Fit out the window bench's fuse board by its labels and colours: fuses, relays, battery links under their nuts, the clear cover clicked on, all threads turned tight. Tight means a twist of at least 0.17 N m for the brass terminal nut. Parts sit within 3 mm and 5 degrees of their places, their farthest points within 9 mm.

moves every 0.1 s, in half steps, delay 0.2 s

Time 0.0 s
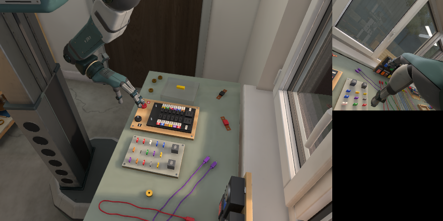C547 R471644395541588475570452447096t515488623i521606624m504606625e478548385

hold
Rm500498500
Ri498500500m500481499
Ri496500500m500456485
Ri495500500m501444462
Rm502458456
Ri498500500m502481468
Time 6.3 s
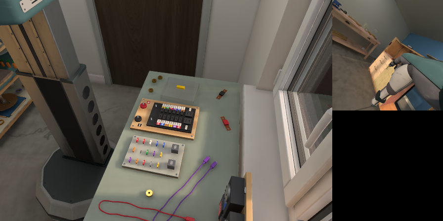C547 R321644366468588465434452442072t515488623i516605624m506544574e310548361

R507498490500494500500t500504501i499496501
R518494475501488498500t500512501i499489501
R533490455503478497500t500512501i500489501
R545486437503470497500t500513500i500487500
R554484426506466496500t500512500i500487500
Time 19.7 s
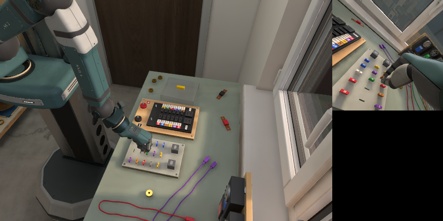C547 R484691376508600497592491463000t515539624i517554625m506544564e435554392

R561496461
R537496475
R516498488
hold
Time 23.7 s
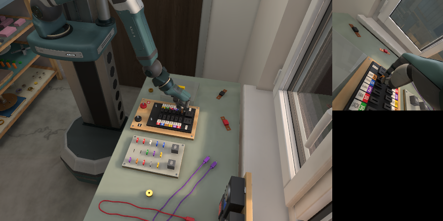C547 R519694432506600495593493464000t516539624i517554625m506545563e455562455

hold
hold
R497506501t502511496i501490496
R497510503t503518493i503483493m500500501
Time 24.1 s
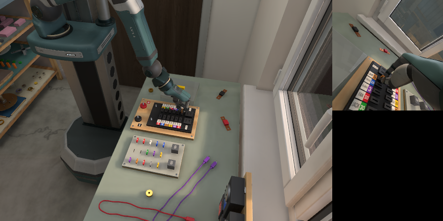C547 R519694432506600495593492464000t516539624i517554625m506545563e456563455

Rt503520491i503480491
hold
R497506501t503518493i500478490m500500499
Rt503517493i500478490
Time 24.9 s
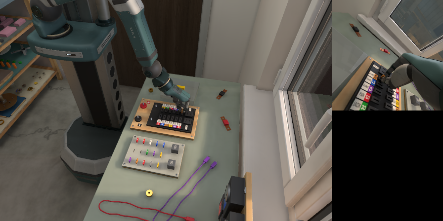C547 R519695432506600495593492464000t515541623i516554625m506545563e456563455

R491514500
R490518502
R488522501
R486526503501500503500
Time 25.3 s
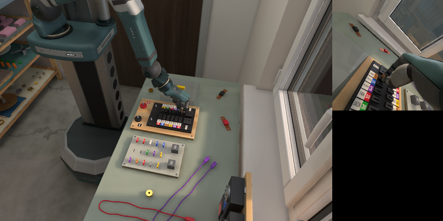C547 R519695432507600495593491464000t515543622i516555625m506545563e456563455

R486526503t506533481i509461475
R488526503
R488522501
R494512499
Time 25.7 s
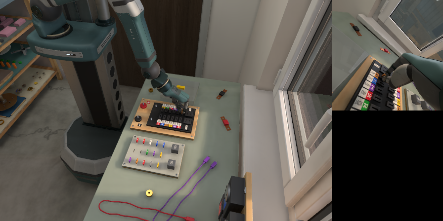C547 R518696433508600494593490464000t515545621i516557626m506545563e456564455

R494504499
R494504499
hold
R494504499
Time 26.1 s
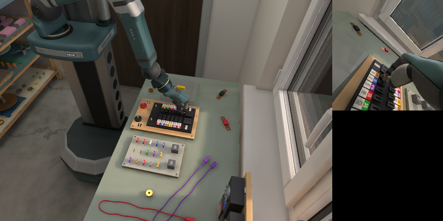C547 R518696433507600495593492464000t515545622i516557626m506545563e456564455

hold
Rt505529483i508462477
R496502498t504523488i506468483
R498500499t503516493i505474488m500501499
Rt502509497i503482493
Rt502506498i502486495
R498500499t501504499i501489497
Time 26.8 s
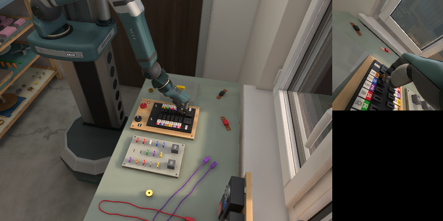C547 R518696433507600495593492464000t515544622i516557626m506546562e456564455

R501500498t501503499i501491497m500499501
R503498499t501502500i501493498
R503496499t501502499i501494498m500499502
R503494499t501502499i501495498m500499503
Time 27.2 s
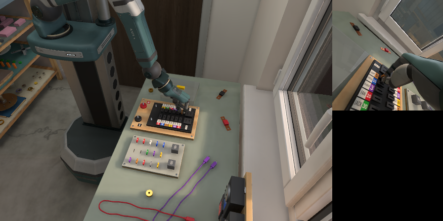C547 R518696432506600495593492464000t515541623i516556626m506545562e456564455

R503492499t501502499m500499503
R500490500i500497499m500499503
R500490500t501503499m500500503
hold
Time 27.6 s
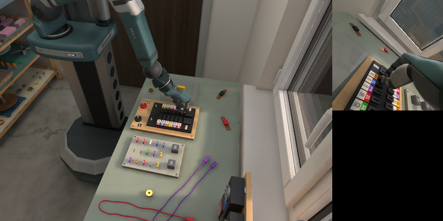C547 R519695432506600495593493464000t515539624i517555625m506544565e456564455

Rm500500502
Rm500500502
Rt500502500
R500498500i500499500
R497492501t500501500m500500499
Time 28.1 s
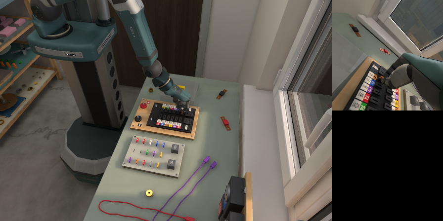C547 R519694432506600495593492464000t515539624i516555625m506544569e456563455

R496482500t500499500i500501500
R496476500502504496500t500496500i500504500
R498478499504506495500t500494500i499507500m500500502
R500488500t500495500m500499503
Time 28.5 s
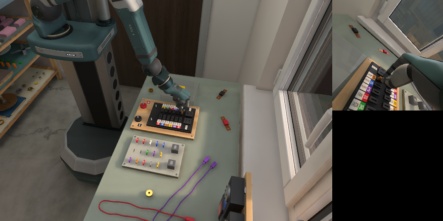C547 R519691432506600495593492464000t515539624i516555625m506544568e455561456

R500494500m500499504
Rt500498500
Rm500500502
Rm500501502 B501500500
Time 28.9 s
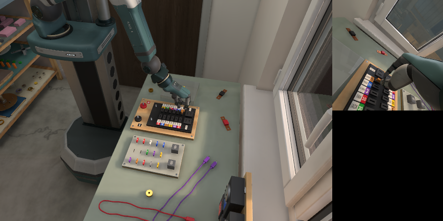C547 R518689432508600496592491461003t515534624i515561625m507543572e453559456

B507500500
B518500500
B532500500
B544500500
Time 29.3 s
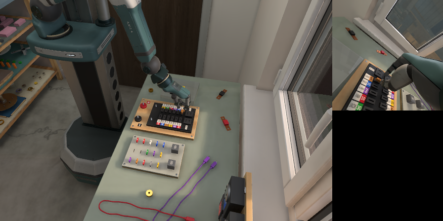C547 R518689430508600496592491461005t515533624i515561626m507544574e453559453

B554500500
B559500500
B563500500
B563500500
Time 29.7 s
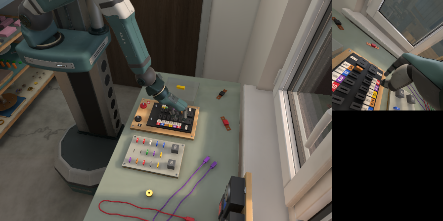C547 R514689411508600496592491461005t515533624i515561626m507544574e449559438

B560500500
B555500500
B546500501
B535500501
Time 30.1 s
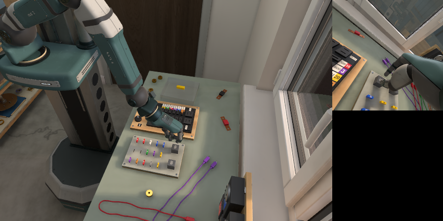C547 R508689385508600497592491461005t515533624i515561626m507544574e444559412

B522500500
B509500500
hold
hold
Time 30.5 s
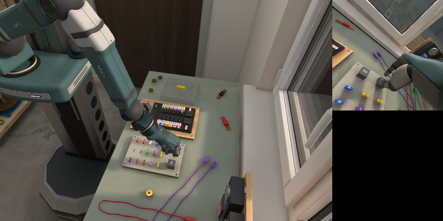C547 R505689372508600497592491461005t515533624i515561626m507544574e440559396

R490502509 B501500500
R477504518500498500500
R459506534500496500500
R443508551500494500500
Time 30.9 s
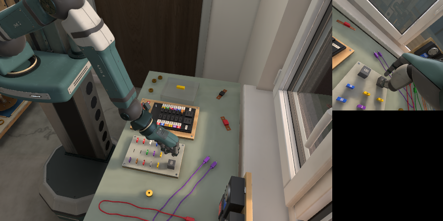C547 R504689374508600497592491462005t515533624i515561626m507544574e440558396

R430510561500494500500
R426512564500492500500
R426514564500492500500
R430516561500492500500
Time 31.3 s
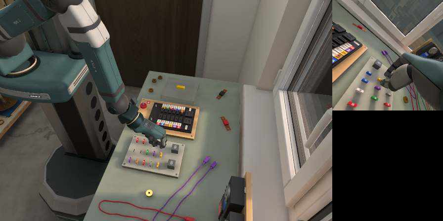C547 R491691385508600497593491466005t515533624i515561626m507544574e440556399

R450528544502494501500
R474540524
R492538509
R498526504
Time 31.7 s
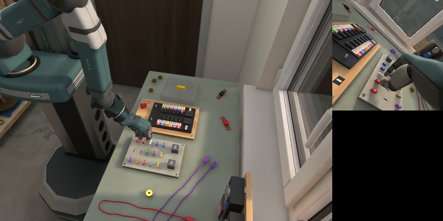C547 R479696395509600497595491470005t515533624i515561626m507544574e442557403

R499514502
hold
hold
hold
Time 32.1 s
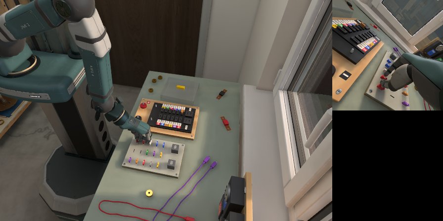C547 R478701396508600498595491470005t515533624i515561626m507544574e445563402

R501498498t500504501i501495500
hold
R500498500t500504500i501494500
Rt500506500i500494500
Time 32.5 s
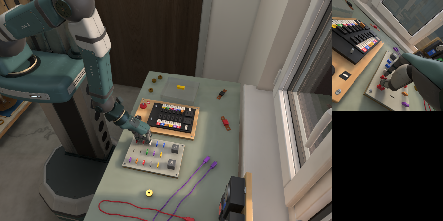C547 R478701396508600498595491470002t515534624i516559626m507544574e445563402

Rt500506500i500495500
Rt500502500i500495500
Rt500504498i501494498m500500499
R500500500t501507497i502490496m500500497
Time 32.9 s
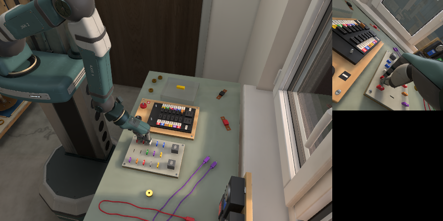C547 R478701396508600498595491470000t515538625i516555627m507544574e445562402

Rt502511496i502491496
Ri501493497m500500497
Ri501494497m500500497
R500494500t501511496i501494497m500500497
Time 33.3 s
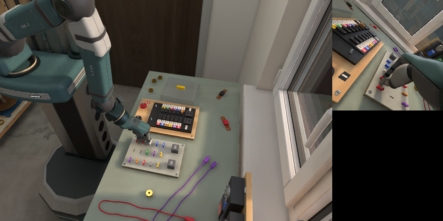C547 R478701396508600498595491470000t515536625i517551625m507544571e445562402

R502484501
R502466501i501495497m500500497
R506452496
R533458480
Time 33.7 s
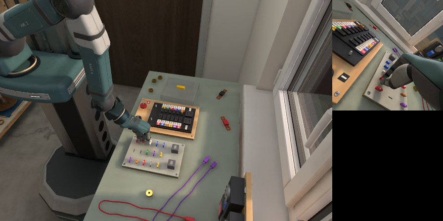C547 R479698396508600498595491470000t515536625i517550625m507544568e444561402

R564472465500502500500m500500497
R581484455500504500500
R584492452500504500500
R581494455500504500500m500501498
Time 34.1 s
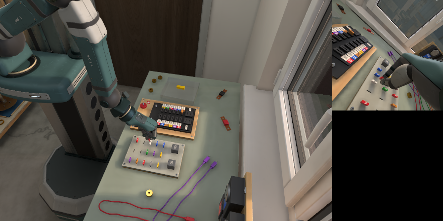C547 R488691391508600497595491469000t515536625i517551625m507544565e440554403

R572494460
R553496469500502500500
R532496481
R515498491
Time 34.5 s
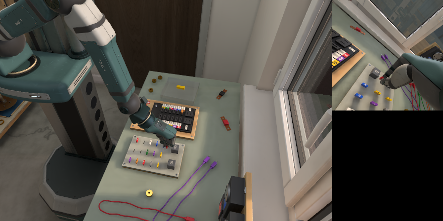C547 R504690382507600497594492467000t515536625i517551625m507545563e441557400

hold
hold
hold
B496500500
B485500500
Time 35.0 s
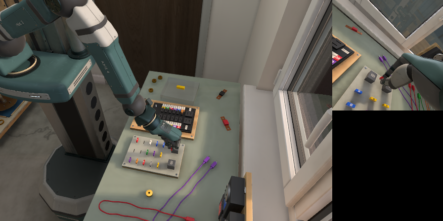C547 R507689380508600497594492466000t515536625i517551625m507545563e441558399

B471500500
Rt502512496i500496498 B457500500
B447500500
B442500500
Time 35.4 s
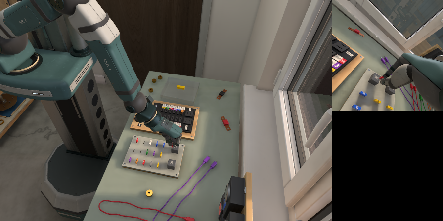C547 R508689385508600497594492466000t515536625i517551625m507545563e443558405

B443500500
B447500500
B457500500
R501500498501500498500 B469500500
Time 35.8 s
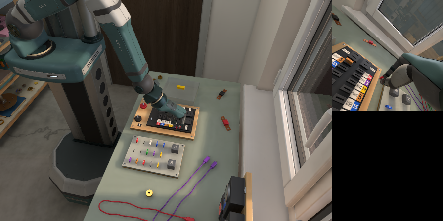C547 R514689409508600497594492466000t515536625i517551625m507545563e448558429

B485500500
R499500497
hold
hold
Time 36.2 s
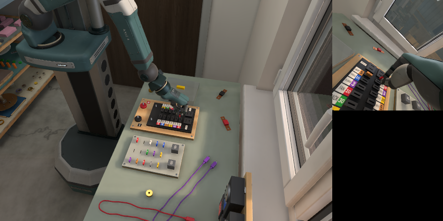C547 R517689423508600497594491466000t515536625i517551625m507545563e451559442

R501498503500500500500
hold
hold
hold
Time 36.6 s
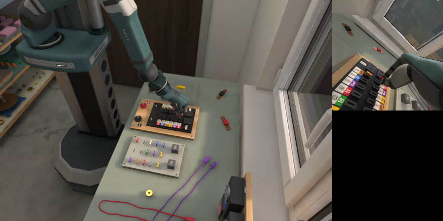C547 R517689422508600497594491466000t515536625i517551625m507545563e451558442

R503508499501500503500
R503516497
R503518497503502503500
R503514499
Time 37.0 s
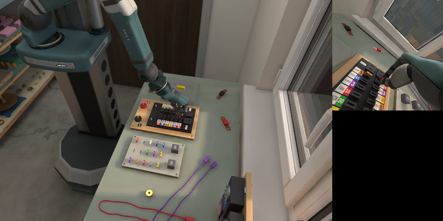C547 R517690422508600497594492466000t515536625i517551625m507545563e451559442

R503508499
hold
hold
Rt503513496i501497498
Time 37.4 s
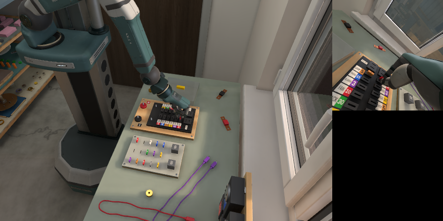C547 R518693422506600499594494465000t515536625i517551625m507545563e452562441

R497500501
R497502501
R496504500
hold
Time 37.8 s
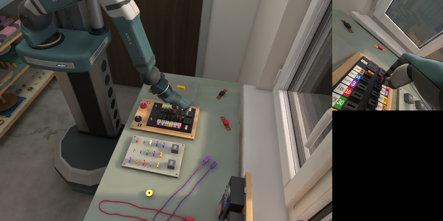C547 R517693422506600498594494465000t516536625i517551625m507545563e452562441

R498506499
hold
hold
hold
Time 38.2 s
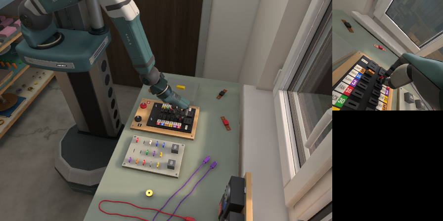C547 R517693422506600498593494465000t516536625i517551625m507545563e453562441

R497506501t502519493i501490495m500500501
R497508501t503525489i502484492
R497508501i503484492
R497508501i502482491
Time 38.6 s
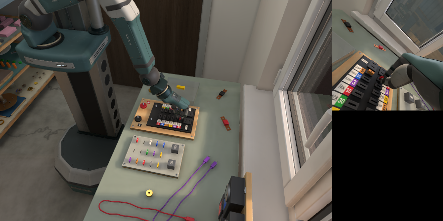C547 R517694422506600498593493465000t516537624i517551625m507545563e453562441

Rt503519492i499479489m500500499
hold
hold
R496504500i503479490
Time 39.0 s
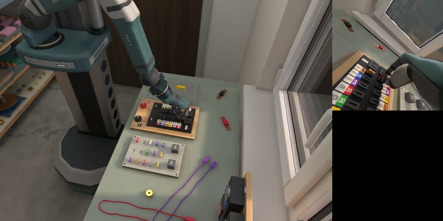C547 R517694422506600498593493465000t515542623i517555626m507545563e453562441

R493506501
R491506500
hold
hold
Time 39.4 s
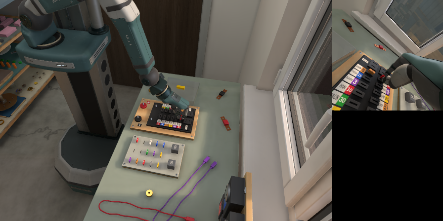C547 R517694422507600498593493465000t515542623i517555626m507545563e453562441

R496506500
hold
hold
R495508502t506528486i507468483m500500501
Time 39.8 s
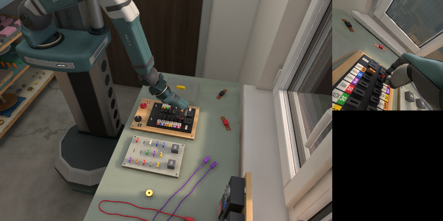C547 R516694422507600498593493465000t515541623i517555626m507545563e453562441

R494510504t507534480i508462476
R492512503t507535480i509461476
R493514501i509461475
R490518502i509461476m500500499
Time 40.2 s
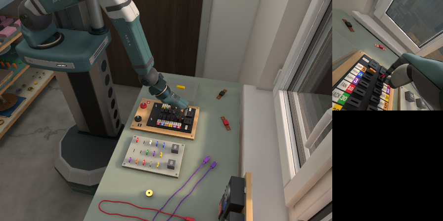C547 R516694422507600498593493465000t516542623i516555626m507545563e453562441

R489522504
R488526503
R488528503t505533480i509459474
R488526503
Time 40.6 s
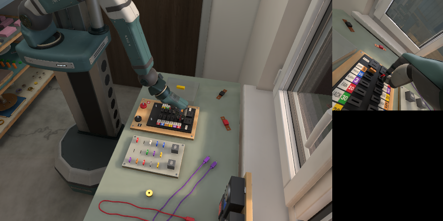C547 R516695422508600498593492465000t515544622i516556626m507545563e453563441

hold
R492514503
R496504500t507526484
R497504501
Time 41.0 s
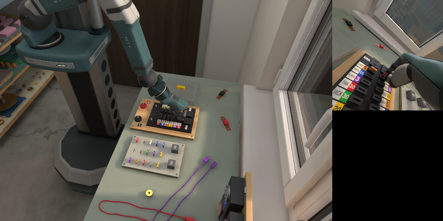C547 R516696422508600498593492465000t513549620i516560627m507545563e453564441

hold
hold
R497502501t505521488i507464482
R500500500t502507497i502487496
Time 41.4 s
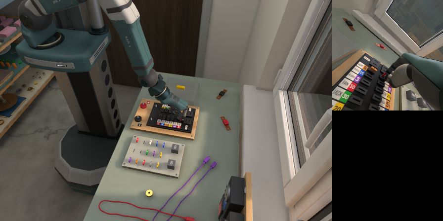C547 R516696422507600498593493465000t514549620i516560627m507545562e453563441

Rt500499500i500501500
Rt500498500i500503500
hold
R500500500
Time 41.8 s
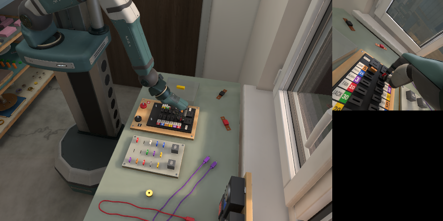C547 R516695422506600498593494465000t514547620i516561627m507545562e453563441

R503496499
R504492500
R504488500
R503488499
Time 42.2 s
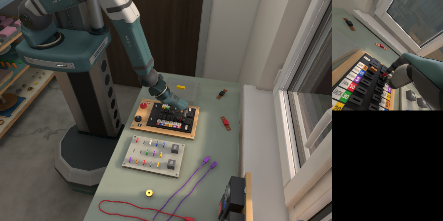C547 R516695422506600498594494465000t513545620i516563627m507545562e453563441

R502486501
R500484500
R500480500
R500480500
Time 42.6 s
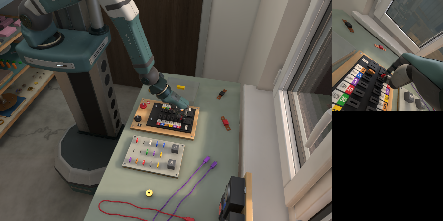C547 R517693422506600499594494465000t513545620i516563627m507545562e452561441

R500488500
R500496500i500499499
Rt501501499
hold
